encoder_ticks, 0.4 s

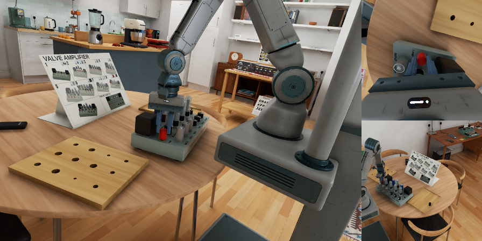R joints -19 29 25 128 -27 27 -62, 352 254 830, 0 0 -100, 79 62 0, 25. Torso joints 484. Base. Camera -99 772 1128, 56 -75 -35, -77 -63 13
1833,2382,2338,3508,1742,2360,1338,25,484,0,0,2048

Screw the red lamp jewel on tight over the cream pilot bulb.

1719,2363,2205,3507,1876,2340,1733,0,484,0,0,2048
